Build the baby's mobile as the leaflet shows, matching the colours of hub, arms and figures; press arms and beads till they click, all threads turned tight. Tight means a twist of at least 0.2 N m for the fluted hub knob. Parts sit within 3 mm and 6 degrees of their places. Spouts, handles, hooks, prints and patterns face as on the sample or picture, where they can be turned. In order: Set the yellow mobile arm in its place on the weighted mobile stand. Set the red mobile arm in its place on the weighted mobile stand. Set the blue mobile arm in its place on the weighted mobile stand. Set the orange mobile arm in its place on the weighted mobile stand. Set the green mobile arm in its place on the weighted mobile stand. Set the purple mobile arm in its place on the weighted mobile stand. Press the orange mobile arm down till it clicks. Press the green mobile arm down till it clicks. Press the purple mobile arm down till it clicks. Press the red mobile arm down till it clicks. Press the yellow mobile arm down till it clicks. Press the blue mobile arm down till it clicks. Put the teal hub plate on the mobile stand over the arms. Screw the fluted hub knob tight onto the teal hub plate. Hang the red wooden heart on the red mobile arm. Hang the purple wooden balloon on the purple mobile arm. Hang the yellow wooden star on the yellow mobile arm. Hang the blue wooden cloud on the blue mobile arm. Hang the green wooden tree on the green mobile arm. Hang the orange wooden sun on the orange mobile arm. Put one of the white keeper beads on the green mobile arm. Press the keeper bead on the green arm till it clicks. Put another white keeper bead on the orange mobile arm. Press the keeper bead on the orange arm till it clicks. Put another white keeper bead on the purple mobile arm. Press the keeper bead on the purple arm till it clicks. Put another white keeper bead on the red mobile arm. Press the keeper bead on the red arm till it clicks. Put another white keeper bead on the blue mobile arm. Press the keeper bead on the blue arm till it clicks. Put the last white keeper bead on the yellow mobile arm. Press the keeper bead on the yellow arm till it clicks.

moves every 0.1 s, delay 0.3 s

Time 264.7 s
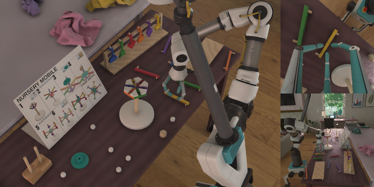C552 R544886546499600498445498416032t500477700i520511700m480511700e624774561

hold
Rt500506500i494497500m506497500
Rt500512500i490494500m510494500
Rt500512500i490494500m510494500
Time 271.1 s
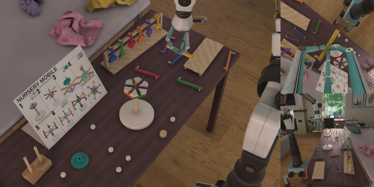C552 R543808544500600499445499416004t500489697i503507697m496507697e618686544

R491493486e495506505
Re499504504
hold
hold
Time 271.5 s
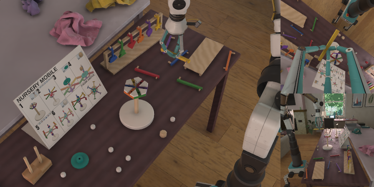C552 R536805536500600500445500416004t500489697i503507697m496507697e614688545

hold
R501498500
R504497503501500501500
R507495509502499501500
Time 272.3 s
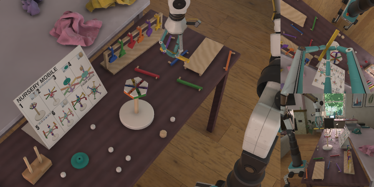C552 R536803537499600500446500416004t500489697i503507697m496507697e615688545

R528492530506496505500e546509510
R531494530507495505500e550513511
R533498529508494506500
R533503527509492507500
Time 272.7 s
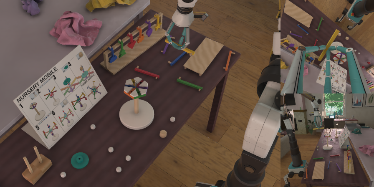C552 R543801546495600505448501415004t500489697i503507697m496507697e625688547

R531509521509489509500e559528511
R527515513510485510500e559539514
R519520504510482511500e555549518
R509522495509481511500e546556520
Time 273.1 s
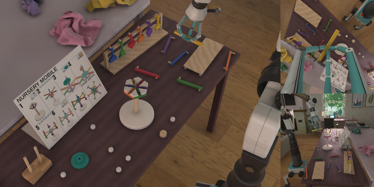C552 R553800557486598513454505411004t500489697i503507697m496507697e643693549

R500521488508481510500e536562522
R494518484506482509500e528568522
R490514483505484507500e522573522
R489511483504487506500e516576520
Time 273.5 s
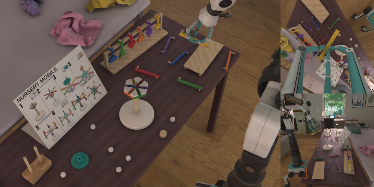C552 R558806560472594519470510405004t500489697i503507697m496507697e661707554

R489507485503490505500e510576516
R490505487502492504500e506575512
R492503490501494503500e505566508
R493502491501495503500e502551504
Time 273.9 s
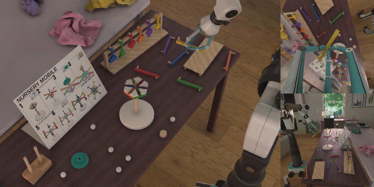C552 R555812554459589517489514402004t500489697i503507697m496507697e669730562

R492501490501495503500e501535501
R488502487502493503500
R483503481502489505500
R476503473502484507500
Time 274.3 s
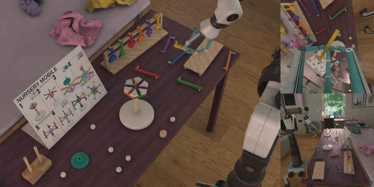C552 R552813551454587515496515401004t500489697i503507697m496507697e671750565

R467504461501479509500
R461501454501476511500
R459498450500475511500
R462494451499476510500
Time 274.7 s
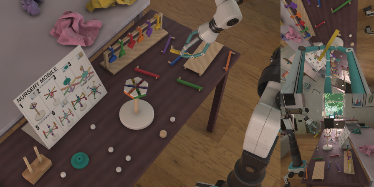C552 R548815546448585511506517402004t500489697i503507697m496507697e669745565

R467491455499479509500
R472490459499482508500
R476490464499485507500
R481490469498487506500
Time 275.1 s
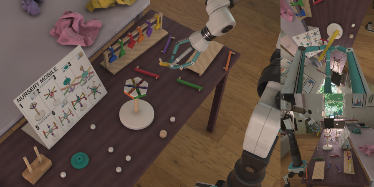C552 R533814528437578494534520408004t500489697i503507697m496507697e656728566

R485491474498490505500
R489493479499492504500
R493495485499495502500
R496497490500497501500
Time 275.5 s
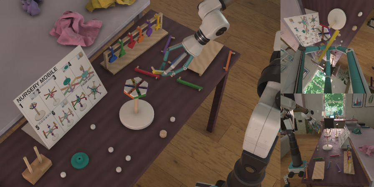C552 R524811516434573481548522415004t500489697i503507697m496507697e645722567

hold
R500499496500499501500
hold
hold
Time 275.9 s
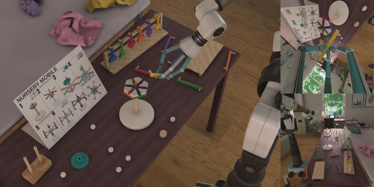C552 R522809512433571477552523418004t500489697i503507697m496507697e641721567

R500499498
R500499498
hold
hold
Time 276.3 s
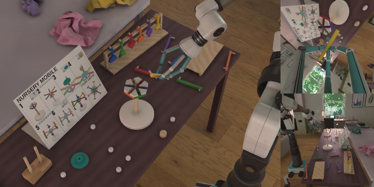C552 R522809511433570476553523418004t500489697i503507697m496507697e641721567

hold
hold
R500499497
R500500496
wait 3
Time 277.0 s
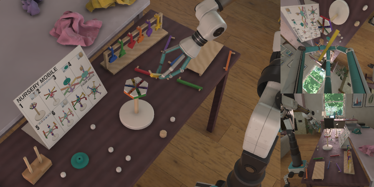C552 R522809512433570476553523418004t500489697i503507697m496507697e641721567

hold
R501499499
R501499500 B500502500
R502499502 B500504500
R503499503 B500506500
R504499504 B500508500
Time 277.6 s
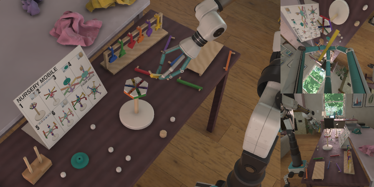C552 R522809511433570476553523418004t500489697i503507697m496507697e641721567

R506499506 B500510500
R507499508 B500511500
R508499510 B500512500
R509499512 B501513500
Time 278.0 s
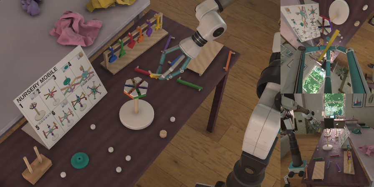C552 R521809511433570476553523418004t500489697i503507697m496507697e642723565

R509499513 B501515500
R509499514 B500516500
R510500515 B500516500
R511499515 B500516500
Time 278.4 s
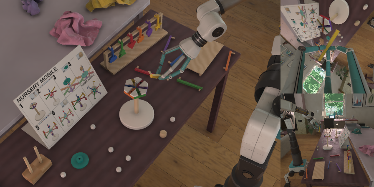C552 R521809511433570476553523418004t500489697i503507697m496507697e646729562

R511499516 B500516500
R510499516 B500516500
R510499515 B501515500
R509499514 B501515500
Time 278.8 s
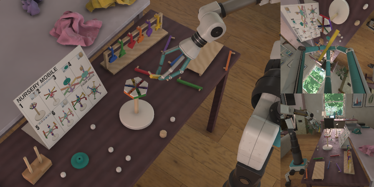C552 R521809510433570476553523418004t500489697i503507697m496507697e651738556

R509500513 B500514500
R509499512 B500513500
R508499511 B500511500
R506499510 B500509499
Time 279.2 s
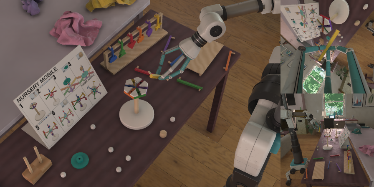C552 R521809510433570476553523418004t500489697i503507697m496507697e655748549

R505499508 B500508500
R505499506 B500506500
R503499504 B500504500
R502499502
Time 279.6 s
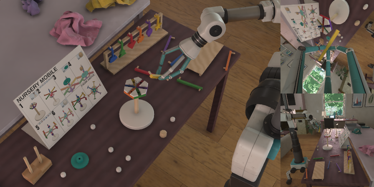C552 R521809510433570476553523418004t500489697i503507697m496507697e657757543

hold
hold
hold
hold
